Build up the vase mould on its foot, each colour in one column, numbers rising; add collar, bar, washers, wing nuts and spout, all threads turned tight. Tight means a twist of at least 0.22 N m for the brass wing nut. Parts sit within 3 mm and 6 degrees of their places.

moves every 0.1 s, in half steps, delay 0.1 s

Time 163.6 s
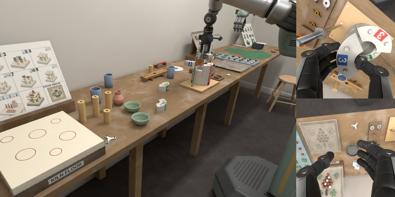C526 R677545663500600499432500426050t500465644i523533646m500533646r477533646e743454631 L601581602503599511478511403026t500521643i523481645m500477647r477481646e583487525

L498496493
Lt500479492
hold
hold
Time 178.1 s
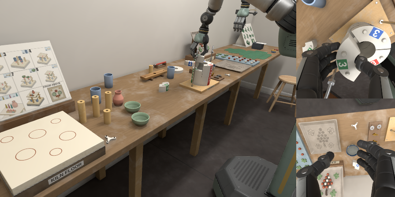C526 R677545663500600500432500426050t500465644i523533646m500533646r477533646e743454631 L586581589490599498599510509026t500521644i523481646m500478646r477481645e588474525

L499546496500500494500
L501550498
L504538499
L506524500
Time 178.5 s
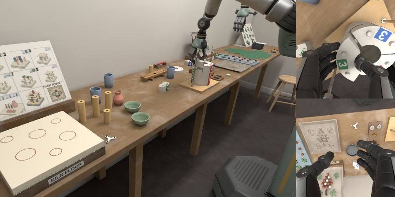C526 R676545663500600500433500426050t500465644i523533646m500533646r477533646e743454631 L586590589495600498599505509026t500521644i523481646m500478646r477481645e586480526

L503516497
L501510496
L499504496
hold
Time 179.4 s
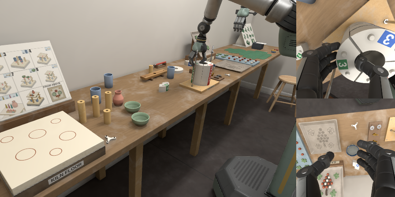C526 R677545663500600500433500426050t500465644i523533646m500533646r477533646e743454631 L586595589495600498599506509026t500521644i523481646m500478646r477481645e586483527

hold
hold
hold
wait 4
Lt500484494i500509497m500513496r500509497
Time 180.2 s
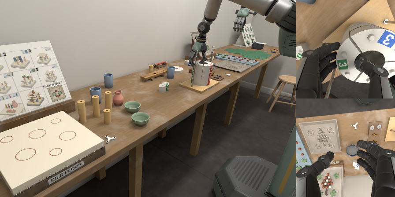C526 R677545663500600500432500426050t500465644i523533646m500533646r477533646e743454631 L586595589495600498599506509026t500521644i523481646m500478646r477481645e586483527

Lt500493498i500504499m500506499r500504499
Lt500501500i500499500m500499500r500499500
hold
Li500499500m500499500r500499500
Lt500500499i500499500m500499500r500499500
L501500496t500502500i500498500m500498500r500498500
Lt500506500i500493500m500494500r500493500
Lt500512500i500489500m500491500r500489500
Lt500510501i500490501r500490501
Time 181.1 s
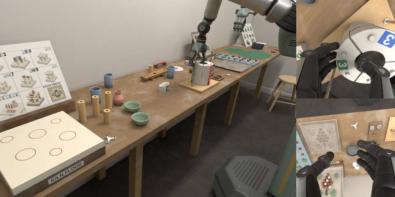C526 R677545663500600500432500426050t500465644i523533646m500533646r477533646e743454631 L587595589495600498599506509033t500525644i523477646m500474646r477478646e586483527

Lm500496500
Lm500499500
hold
Lr500499500
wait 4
L499500496
L498500495
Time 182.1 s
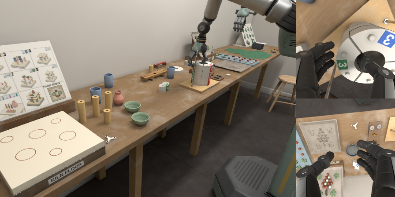C526 R677545663500600500432500426050t500465644i523533646m500533646r477533646e743454631 L587595589495600498599506509049t500534645i523468647m500467646r477468647e586483527

hold
hold
hold
L501482498500498500500t500503500i500497500m500498500r500497500
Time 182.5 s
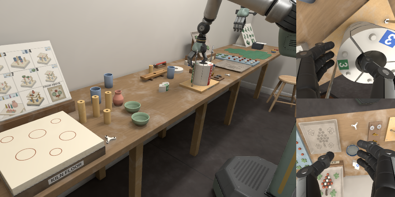C526 R677545663500600500432500426050t500465644i523533646m500533646r477533646e743454631 L586595589495600498599505509049t500534645i523468647m500467646r477468647e585483527

L501462498t500506500i500493500m500494500r500494500
L501434496500494500500t500506500r500494500
L501410496501486498500
L499394497501476498500
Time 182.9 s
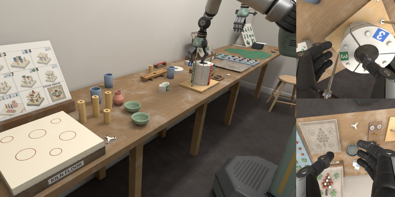C526 R677545663500600499432500426050t500465644i523533646m500533646r477533646e743454631 L586585589495600498599505513059t500539645i523462647m500463646r477462647e586478525

L499392497501468498500
L499398497501460498500
L497404497500454500500
L490426492500450500500
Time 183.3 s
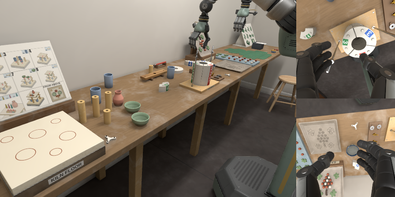C526 R677545663500600500432500426050t500465644i523533646m500533646r477533646e743454631 L586562589497600498592504539061t500540645i523461647m500462646r477461647e588468519

L483452488501448498500
L472478482501448498500
L465500479501448498500
L458520475502448501500
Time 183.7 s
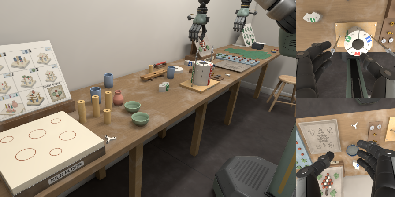C526 R677545663500600500432500426050t500465644i523533646m500533646r477533646e743454631 L582553586499600497570503571061t500540645i523461647m500462646r477461647e588465515

L455534471502448501500
L452544468500448500500
L448554467500448500500
L444564466502448501500
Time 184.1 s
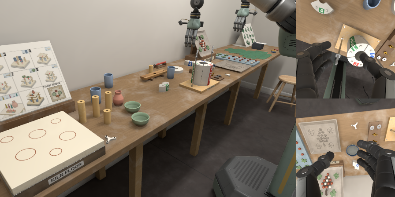C526 R677545663500600500433500426050t500465644i523533646m500533646r477533646e743454631 L571561581500600498536502593061t500540645i523461647m500462646r477461647e582471511

L440570464501448503500
L439576462501448503500
L440576464502448501500
L440576464502448501500e480552491
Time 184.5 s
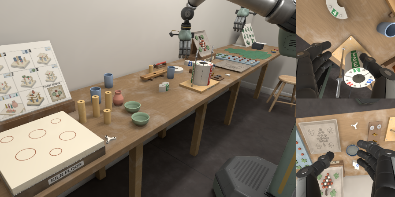C526 R676545663500600500432500426050t500465644i523533646m500533646r477533646e743454631 L558577573501600499497501600061t500540645i523461647m500462646r477461647e575482506

L440578464501448503500e484550492
L440578464501448503500
L442576465501450503500
L442576465501450503500
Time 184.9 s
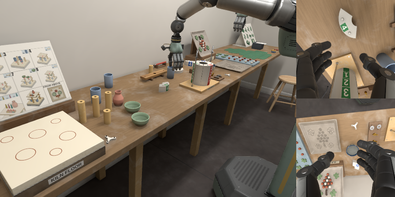C526 R676545662500600500432500426050t500465644i523533646m500533646r477533646e743454631 L544595566501600499458501591061t500540645i523461647m500462646r477461647e571493503

L446570466501452503500
L458552475502464501500
L476532483500478500500
L490514492499488502500
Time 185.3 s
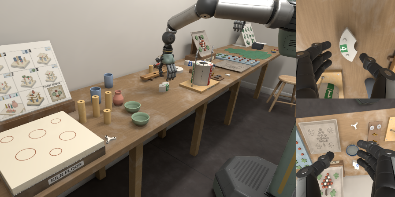C526 R676544662500600500432500426050t500465644i523533646m500533646r477533646e743454631 L533608560501600500432500574061t500540645i523461647m500462646r477461647e569505502

hold
hold
hold
hold
hold
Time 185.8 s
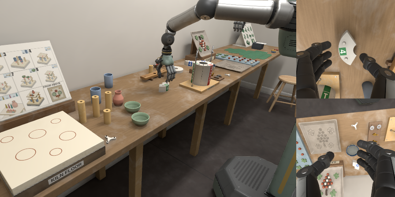C526 R676544662500600500432500426050t500465644i523533646m500533646r477533646e743454631 L533610560500600500430500571061t500540645i523461647m500462646r477461647e569507503

L503498499
L504498499
hold
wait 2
L503512499500502500500
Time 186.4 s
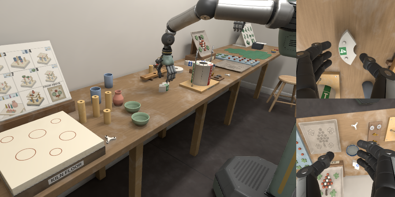C526 R676545662500600500432500426050t500465644i523533646m500533646r477533646e743454631 L533610560500600500430500571061t500540645i523461647m500462646r477461647e569506503

L504528499
L506550500500502500500
L504562499
L503554497
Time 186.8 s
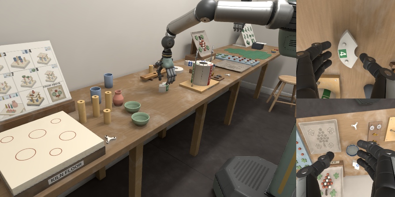C526 R676544662500600500433500426050t500465644i523533646m500533646r477533646e743454631 L533616561500600500431500572061t500540645i523461647m500462646r477461647e569510504

L501536496
L503514499502502501500
L503502497
hold
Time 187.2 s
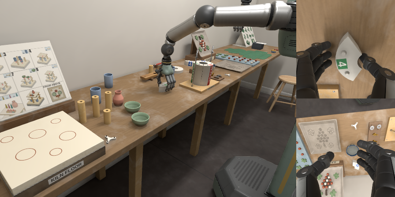C526 R676545662500600500433500426050t500465644i523533646m500533646r477533646e743454631 L534625561500600500431500573061t500540645i523461647m500462646r477461647e570516506

Lt500498500i500502500m500502500r500502500
Lt500495500i500505500m500505500r500505500
Lt500491500i500509500m500509500r500509500
Lt500489500i500511500m500511500r500511500
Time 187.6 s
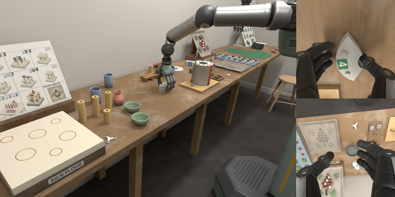C526 R676545662500600500432500426050t500465644i523533646m500533646r477533646e743454631 L534625561500600500431500573056t500538645i523464647m500464646r477464647e570516506

Lt500488500i500512500m500512500r500512500
Lt500496499i500503499m500502499r500502499
Lt500486496i500507498m500507498r500507498
Lt500477492i500511497m500511497r500511497
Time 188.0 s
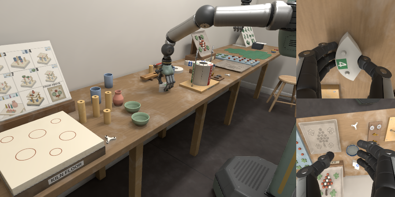C526 R676545662500600500432500426050t500465644i523533646m500533646r477533646e743454631 L534625561500600500431500573038t500529645i523474646m500473646r477474646e570516506

Lt500472488i500514496m500515496r500514496
Lt500475490m500517496
Li500514496m500519495r500512497
Lt500477491m500518495
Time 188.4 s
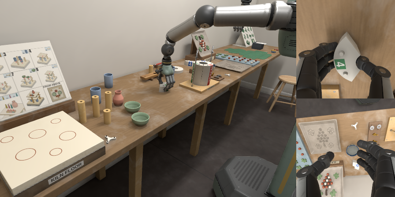C526 R676545662500600500433500426050t500465644i523533646m500533646r477533646e743454631 L534625561500600500431500573033t500524643i523476646m500473646r477478645e570516506

Lt500478492i500513497
L503494499t500479493i500512497m500516496r500510498
L503482503500504500500t500480493i500511497
L507464511500512500500t500480493m500515496r500509497
L515440529500528500500t500481493i500510497r500508497
L525426545498542499500t500482494i500509497m500514496
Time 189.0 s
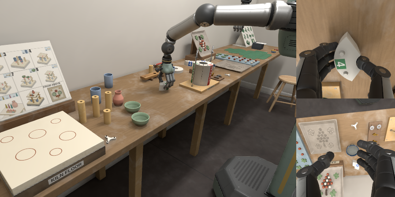C526 R676545662500600500432500426050t500465644i523533646m500533646r477533646e743454631 L534621562500600500435500576033t500525644i523477646m500474646r477478646e570513506

L528422554499550497500t500483495i500509498r500507498
L531428557499554497500m500513497e523468550
L530434555498554499500
L530438553498554499500
